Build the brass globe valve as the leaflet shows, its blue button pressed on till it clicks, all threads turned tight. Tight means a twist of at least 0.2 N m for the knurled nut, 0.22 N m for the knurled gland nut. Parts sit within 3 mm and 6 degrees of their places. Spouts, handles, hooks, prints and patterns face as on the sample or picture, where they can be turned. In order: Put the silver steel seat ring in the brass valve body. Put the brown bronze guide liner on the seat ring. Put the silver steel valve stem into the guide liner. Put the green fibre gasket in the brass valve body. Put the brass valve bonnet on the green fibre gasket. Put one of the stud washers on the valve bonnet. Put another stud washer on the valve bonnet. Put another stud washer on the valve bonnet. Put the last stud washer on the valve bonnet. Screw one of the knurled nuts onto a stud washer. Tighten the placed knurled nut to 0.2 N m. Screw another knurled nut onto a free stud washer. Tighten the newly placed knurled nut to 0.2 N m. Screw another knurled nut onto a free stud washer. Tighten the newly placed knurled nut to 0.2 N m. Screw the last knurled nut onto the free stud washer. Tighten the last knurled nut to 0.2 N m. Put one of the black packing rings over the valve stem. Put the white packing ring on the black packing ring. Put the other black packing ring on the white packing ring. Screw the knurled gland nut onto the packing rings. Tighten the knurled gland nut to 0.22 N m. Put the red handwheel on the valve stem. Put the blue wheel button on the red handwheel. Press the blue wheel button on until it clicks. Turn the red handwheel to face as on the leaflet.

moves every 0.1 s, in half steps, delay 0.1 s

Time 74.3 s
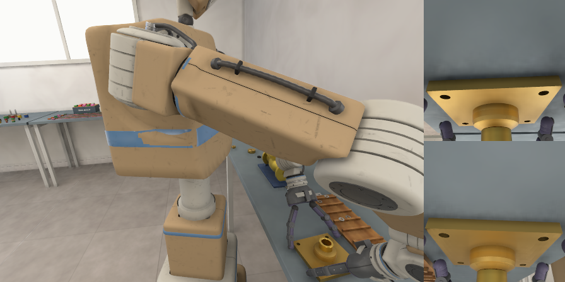C520 R573620353486579560403500477126t500426646i500574646e540523305 L568620375514579440597500523126t500575646i500426647e560538468

hold
hold
Rt500506501i500493501 Lt500494500i500506500
Rt500513500i500487500 Lt500488500i500512500
Lt500488500i500512500
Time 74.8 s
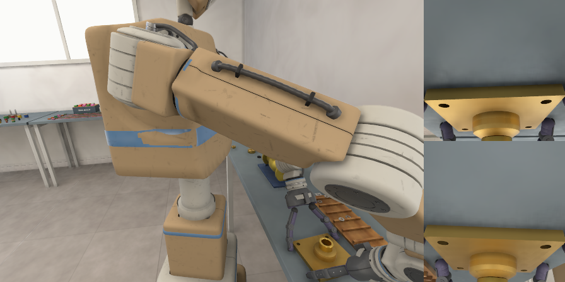C520 R573621353486579560403500477126t500425646i500574646e539524306 L568621375514579440597500523126t500574646i500426647e559539467

Rt500512501i500486501 Lt500489500i500512500
Ri500497501 Lt500495502i500507502
Rt500509504i500480504 Lt500487504i500525504
Rt500521504i500462503 Lt500475504i500543502
Rt500530503i500448499 Lt500470503i500549500
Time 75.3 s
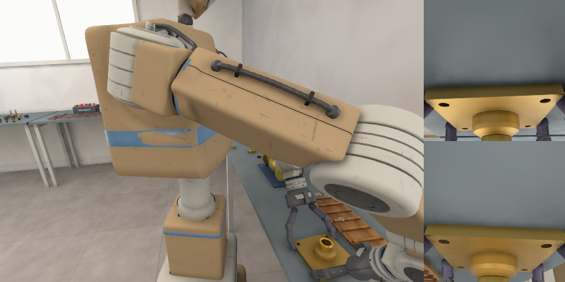C520 R574621353486579560403500477116t500434646i500566646e539524306 L568621375514579440597500523115t500566647i500435646e559539468

Ri500450499 Lt500468502i500549498
Rt500532502i500450498 Lt500467502
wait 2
R498494502 L500494500
R498486502 L500484500
R498472502 L500472500
R496458502 L498456500
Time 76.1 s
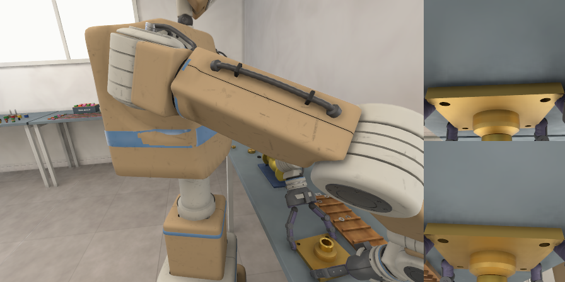C520 R573621353486579560403500477113t500434647i500564646e539523305 L568621376514579440597500523113t500566647i500436647e559538468

R492440501500504500500 L496442500500504500500
R491424495500510500500 L498424498500510500500e526452501
R487414489502516500500 L501412492498518500500e528442497
R484410484502522502500 L505410489498524500500e527436493
R480404484500528502500 L506406487500528500500
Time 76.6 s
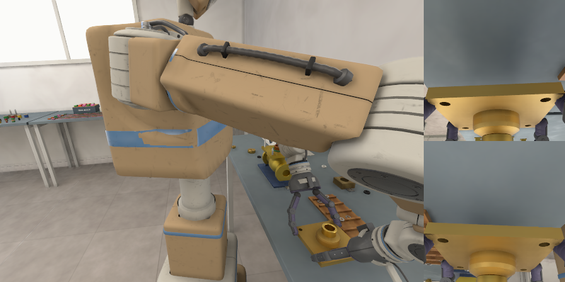C520 R572606352491579561401500484113t500434647i500564647e536512294 L569606375510579440599500516113t500566647i500436647e564529469

R479406486500528500500 L506406487500528500500
R479406486500528500500 L506404485500530500500
R479404486502528500500 L506404485500530500500
R479406488502528500500e448458460 L504406484500528500500e506460487
R479406490502528502500e447456466 L504406484498528500500e507432473
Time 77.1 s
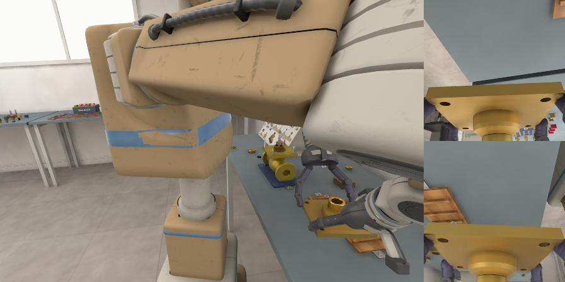C520 R568582347507579561401501510113t500434647i500564647e521499276 L570582370494579439599500490113t500566647i500436647e570512466

R481408490500526502500 L504410484500528500500
R483412490500526500500 L506412485500526500500
R485426492502522500500 L504424486500522500500
R489438495502518500500 L503436490498518500500
R492454499500512500500 L501454494498512500500
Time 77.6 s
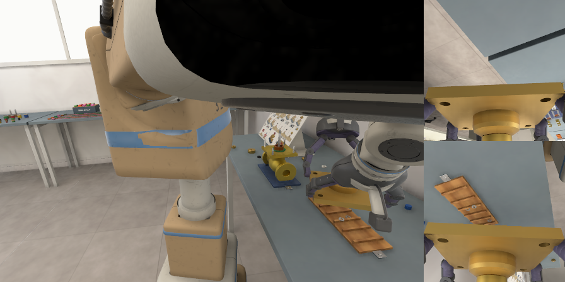C520 R564561343521579558406500534113t500434647i500564647e507490269 L571561365480579443594500466113t500566647i500436647e570495459

R494468501500508500500 L500470498500508500500
L498484502500504500500
R498490502 L498490502
hold
hold
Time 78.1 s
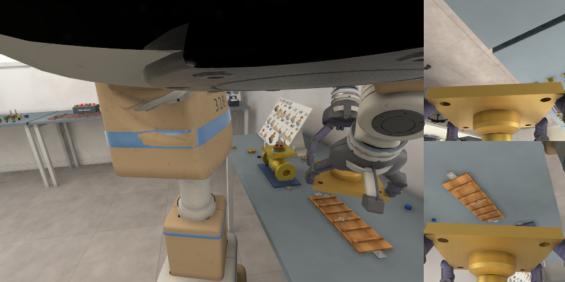C520 R563555343525579556408500540113t500434647i500564647e504488267 L572555364476579444592500460113t500566647i500436647e569491456

hold
B500506506
B500516516
B499528527
B498540538
B498550547
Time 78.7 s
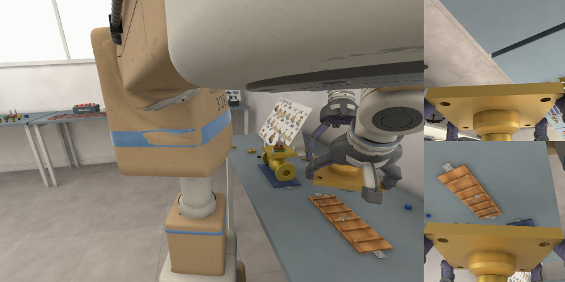C520 R566555351523578558407500536113t500434647i500564647e511488275 L574555373478579443593500464113t500566647i500436647e567491466

B498557555
B497563561
B496566564
B495568566
B496565563
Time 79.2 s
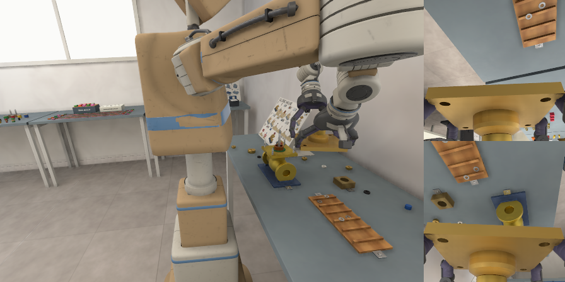C520 R577555401510579561401500516113t500434647i500564647e538488314 L581555423490579440599500484113t500566647i500436647e554491513

B496564561
B497556554
B498550549
B499538538
B499528527
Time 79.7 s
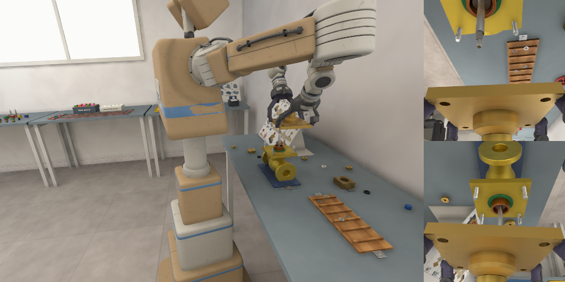C520 R576555453497579561400500495113t500434647i500564647e557488358 L575554476503579439600500505113t500566647i500436647e531491556

B499517516
hold
hold
hold
hold
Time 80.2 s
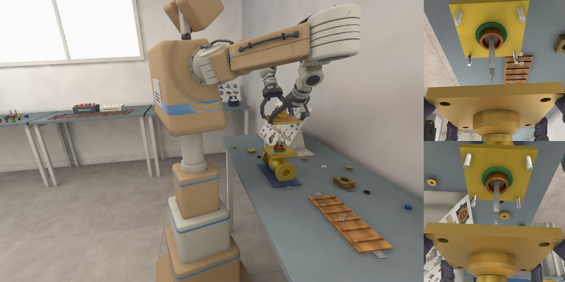C520 R574555465494579561401500490113t500434647i500564647e560488371 L572554488507579439599500511113t500566647i500436647e524491567

hold
hold
hold
hold
R496502502 L493502505
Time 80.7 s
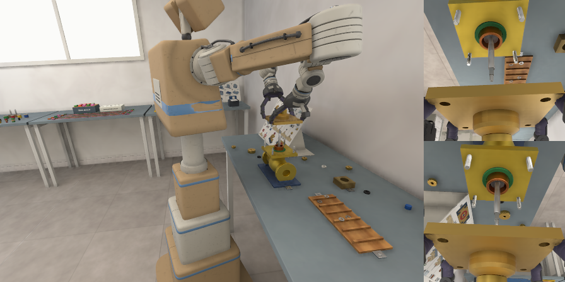C520 R574555466494579561401500490113t500434647i500564647e560488371 L572555488507579439599500511113t500566647i500436647e524491567

R493510507 L493510509500498500500
R493514509500498500500 L491514511
R495510508 L491510509
R496502504 L493504505
hold
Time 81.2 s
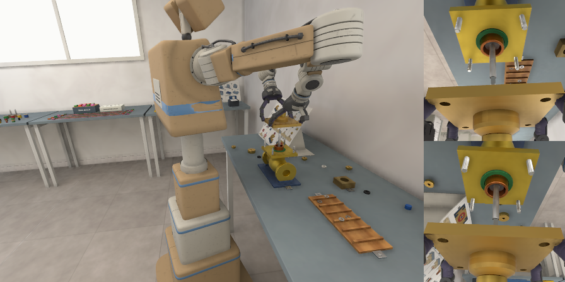C520 R574558467493579561401500489113t500434647i500564647e562489372 L571558490507579439599500511113t500566647i500436647e524493569

R496494500
hold
hold
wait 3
R496492504
hold
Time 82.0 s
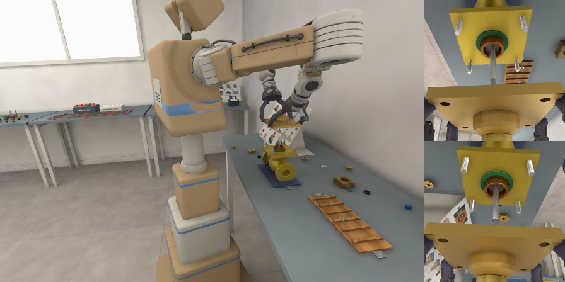C520 R574559467493579562401500489113t500434647i500564647e562489372 L571559490507579439599500511113t500566647i500436647e524494569

hold
hold
R494506501 L494506501
R494518501 L494518499498500498500
R494532501498500498500 L494532499
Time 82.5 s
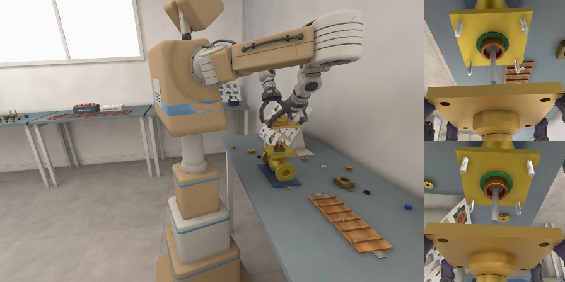C520 R574560467493579561401500489113t500434647i500564647e562490373 L571560490507579439599500511113t500566647i500436647e524494569

R494536501 L494538501
R494534501 L494534501
R496528502 L494528501
R496524500 L496524500
R496520500 L496522500
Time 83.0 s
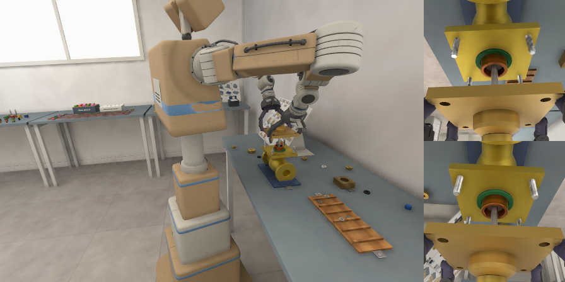C520 R573570467494579561401501489113t500434647i500564647e564494374 L571570490508579439599499511113t500566647i500436647e524500569

R496516502 L496516502
R496516502 L496516502
R496516502 L496516502
R496516502 L496516502
R496514502 L496514502
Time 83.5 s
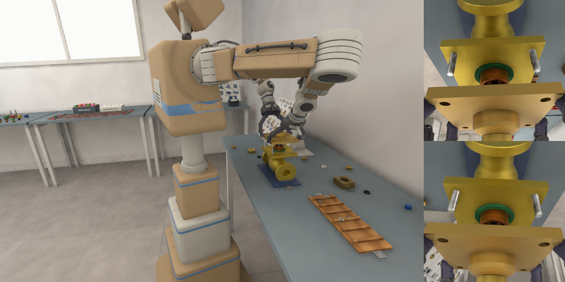C520 R573577467494579561401501489113t500434647i500564647e564498375 L571576490508579439599499511113t500566647i500436647e524504568

R496512502 L496514502
R496506502
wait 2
Lt500468501i500550497
L496494502
R498496502500500500500i500450497e505492507 L498500504498500500500
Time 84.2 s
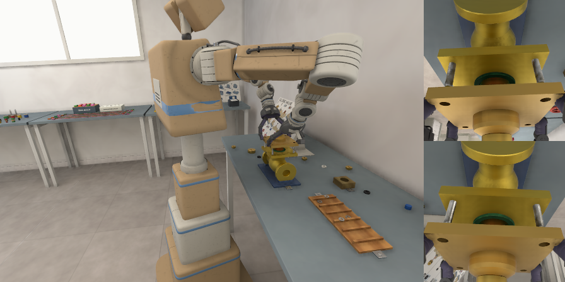C520 R573580467494579561401501489113t500434647i500564647e565500376 L571580490508579439599499511113t500566647i500436647e524507567

R498500504498500500500 L498504504
R498504502 L496508502498500500500
R496508502 L496508502
R496514500 L496512502
R496518500 L496516502
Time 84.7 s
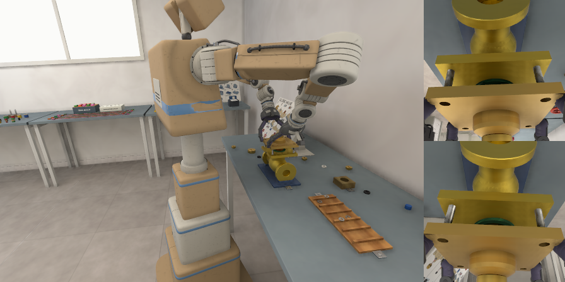C520 R573582467494580560401501489113t500434647i500564647e566500377 L571582490507578438599500511113t500566646i500436647e524509567

R496518502 L496518502
R496514502 L496516502
R496510502 L496512502
R496508502 L496508502
hold
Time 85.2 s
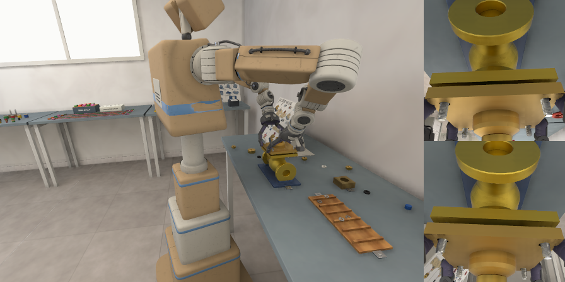C520 R573588467494580560401500489113t500434647i500564647e566503378 L571588490507578438599500511113t500566646i500436647e523512566

hold
hold
R498498502t500516502i500474502 L496500500t500484502i500526502
Rt500499500i500500501 Lt500501500i500500501
Rt500498500i500502500 Lt500502500i500498500
Rt500497500i500504500 Lt500503500i500496500
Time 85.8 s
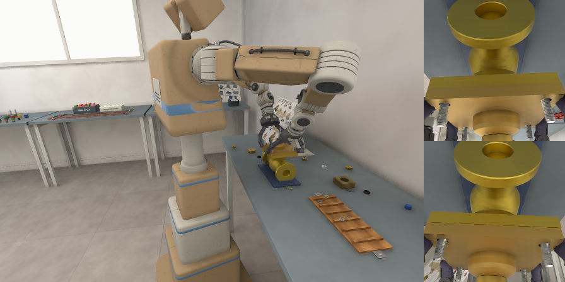C520 R573589467494580560401501489115t500433646i500564647e566504378 L571589490507578438599499511115t500567646i500435647e523513565

Rt500495500i500505500 Lt500505500i500495500
R496498500t500496500i500505500 L496498504t500504500i500495500
Rt500499500 Lt500501500i500498500
Ri500501500
Ri500499500
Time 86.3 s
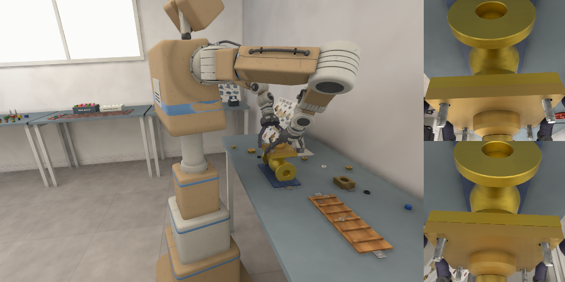C520 R573589467494580560401501489126t500428646i500572646e566504379 L571589490507578438599499511126t500572646i500429647e523513565

hold
hold
hold
hold
L496496504
hold
hold
hold
hold
Ri500501500
Rt500498500i500502500
Ri500503500
Rt500498500
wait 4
R498482498 L495478506
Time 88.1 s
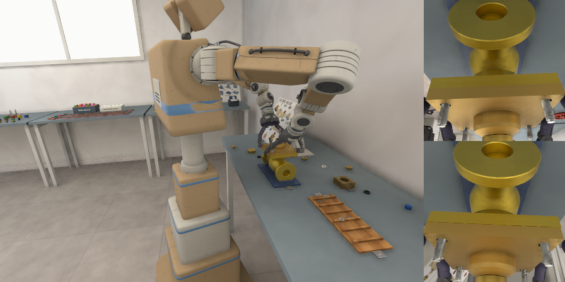C520 R573589467494580560401501489126t500425646i500574646e566504379 L571589490507578438599499511126t500572646i500429647e523513566

R501468494t500506500i500493500 L490460513t500494500i500506500
R505472476494502499500t500512500i500487500 L478450534506500501500t500487500i500512500
R511484457490502501500t500512500i500488500 L465446557514500502500t500488500i500512500
R521500436484502500500t500510500i500489500 L456448574520500504500t500491500i500511500
R527514421480504500500t500507500i500488500 L450450583522500504500t500495500i500511500
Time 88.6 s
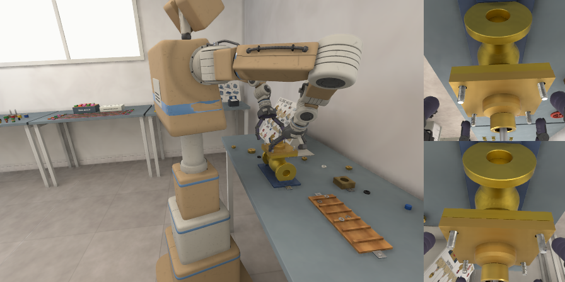C520 R575585462494582557400500490109t500436646i500562647e564500375 L567580497508581442599499512104t500560646i500440647e522506574

R530520411476506499500t500505500i500488500 L446452589524500505500t500496500i500511500
R530520409476506499500t500505500i500488500e493486487 L446454589524500505500t500495500i500511500e471434547
R530520409476504499500t500506500i500488495 L448454589524500505500t500493500i500511500e469436541
R530520411476504497500t500507499i500488490 L448454589524500505500t500492500i500512500
R533522407474504497500t500508500i500487485e495510493 L448452591524500505500t500492500i500511500
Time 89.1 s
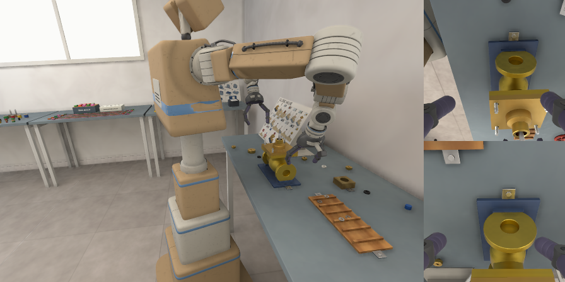C520 R583590438496591541400499494081t500447646i500544646e560497369 L554568520506591460599499512079t500552646i500456647e514490588

R530522409474504499500t500509497i500489489e500510498 L448454587524500505500t500492500i500505500
R530522409474506499500t500509494i500490494e506502503 L448454587524500505500t500492500i500504500
R532520409474506499500t500508491i500490498 L446454589523500507500t500492500
R530520409474504499500t500511488i500494499 L446454591523498507500t500498500i500507499e452438517
R528522413476504497500t500511490i500494499e507514509 L448454589524500505500t500490498i500519496e447428508
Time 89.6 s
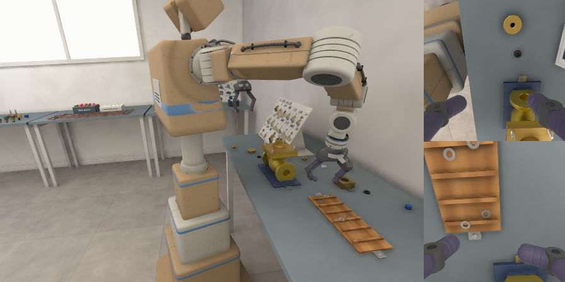C520 R592596415498598522400499499052t500459642i500528631e559498368 L543557541504597477599499513058t500540646i500465647e502477597

R525528424478504498500t500509494 L450454585524500505500t500496499i500505499e445430504
R518534444480504498500t500506498 L453460575522500504500t500497500i500494501e450438498
R511532471486502498500t500505499 L465470559516500504500t500501501e464458496
R501530488490502499500t500505499 L475478542510500503500i500493501e478476498
R498516500t500504499i500498499 L486488521
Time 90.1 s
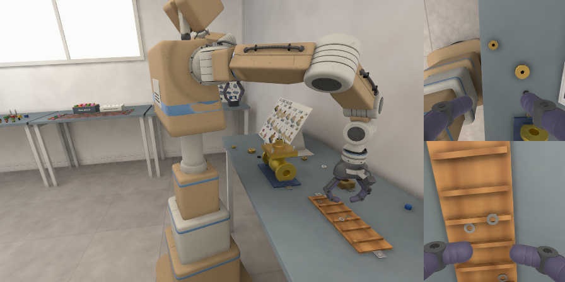C520 R599605395499600502400499502030t500474630i500521630e562502371 L530546564501600498599499513047t500533646i500469646e488461599

Rt500505498i500494497
Rt500499500i500498500 L496498500502500500500
Rt500502500i500496499
Rt500500501i500504502
hold
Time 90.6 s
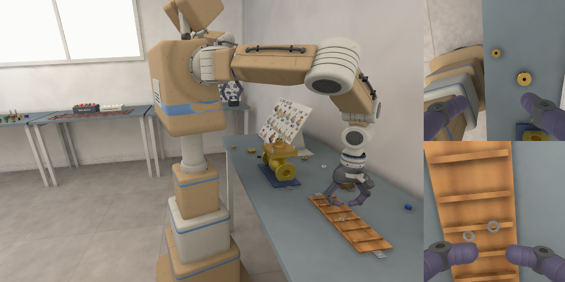C520 R599608394500600500400500503022t500478629i500517629e563503373 L528545567500600500599500513050t500533646i500467647e487460599

hold
L496500502
hold
L498500502
hold
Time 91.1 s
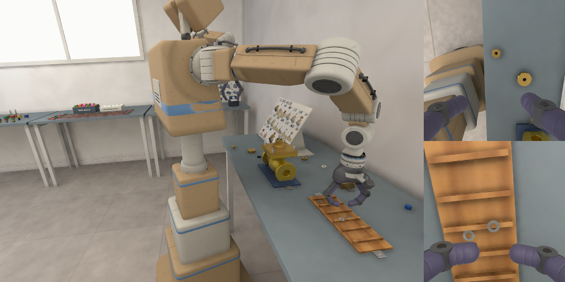C520 R599608395500600500400500503025t500479630i500521631e563503373 L528545567500600500599500513050t500533646i500467647e487460599

hold
hold
R498514500
R496534500
R496548500498500500500
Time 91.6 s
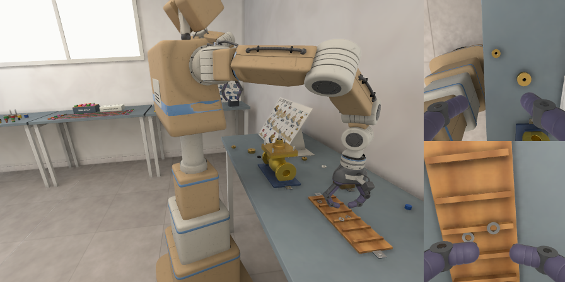C520 R599609394500600500400500503025t500479630i500521631e563504373 L528545567500600500599500513050t500533646i500467647e487460599

R496550500498500498500
R498538502
R498522502
R498508502
hold
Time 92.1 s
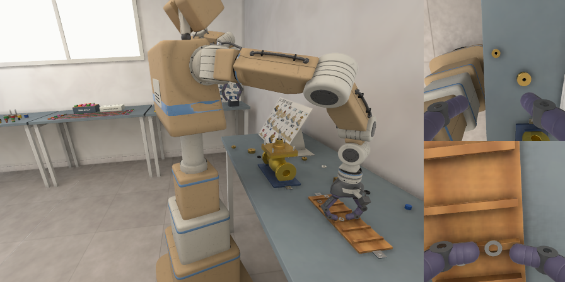C520 R599621394500600499400500503025t500479630i500521631e565510377 L529545567500600500599500513050t500533646i500467647e487460599

hold
Rt500506500i500495500
hold
Ri500495500
Rt500503500i500495500
Ri500495500
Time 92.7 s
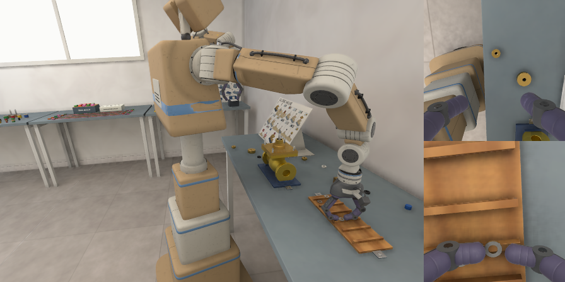C520 R599621394500600500400500503016t500484630i500517630e565510377 L529545567500600500599500513050t500533646i500467647e487460599

Rt500502500i500495500
Rt500503500i500495500
Rt500500499i500498499
Rt500502498i500496497
Rt500504497i500493495
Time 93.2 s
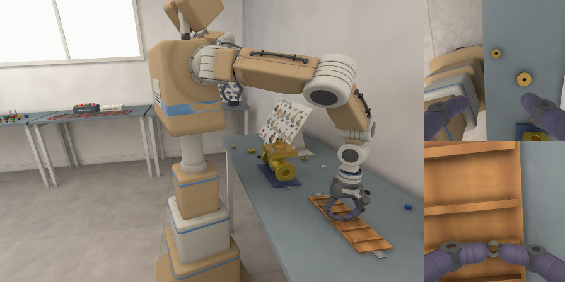C520 R599621394500600500400500503009t500486630i500512631e565510377 L528545567500600500599500513050t500533646i500467647e487460599

Ri500493496
Rt500505497i500492496
hold
hold
R495480506
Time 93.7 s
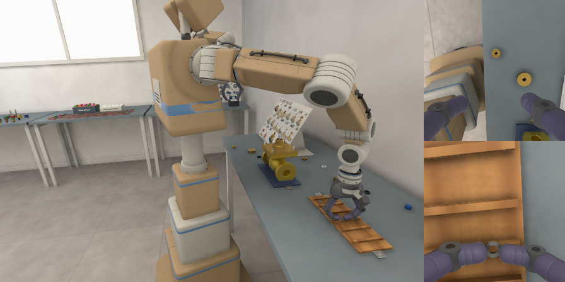C520 R599621394500600500400500503009t500486630i500512630e565510377 L529545567500600500599500513050t500533646i500467647e487460599

R490460513
R482448538
R471442561
R465438577500498502500 L496498502
R463436582
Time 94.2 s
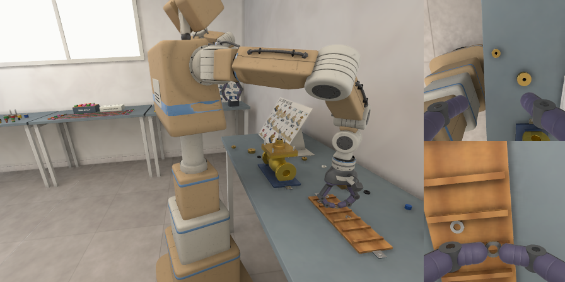C520 R596611402501600500400501503009t500486630i500512630e564505375 L528545567500600500599500513050t500533646i500467647e487460599

R462434586500498500500e523470531
R462436584500498500500
R462436584500498502500
R462438584500498502500
R462438584500498502500
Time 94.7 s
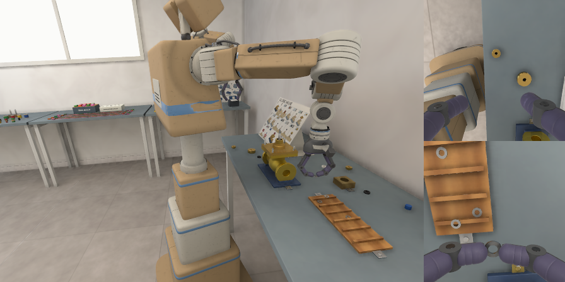C520 R586595424501600500400501501009t500486630i500512630e568498382 L528545567500600500599500513050t500533646i500467647e487460599

R462436586500498502500e525460565
R462436586500498502500e521448579
R462436586e515442580
R462436584500498500500e505434581
R461436582e499442580
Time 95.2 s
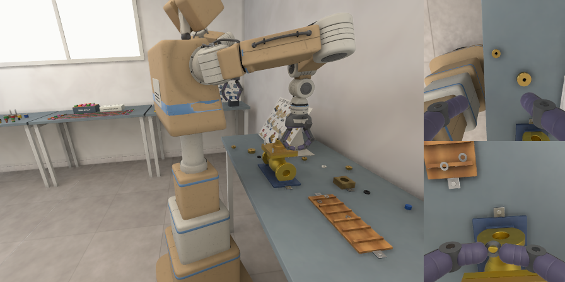C520 R578580444501600499400501500009t500486630i500512630e574486399 L528545567500600500599500513050t500533646i500467647e487460599

R460434584500498502500e495452578
R462436586502498502500e487448579
R462442584e477446580
R462446586502498500500e475456582
R460468584e479480582
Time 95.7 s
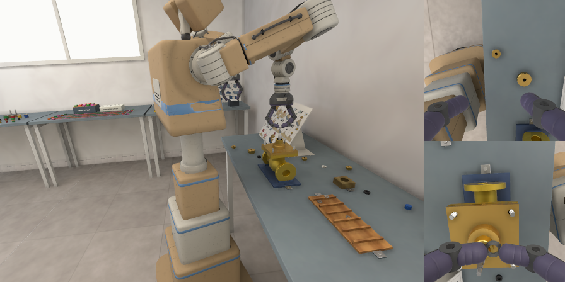C520 R568562469501600499400501498009t500486630i500512630e571470421 L528545567500600500599500513050t500533646i500467647e487460599

R463496578500498502500
R473538559500498502500
R481572542502498500500
R490590521
R495588506502498498500
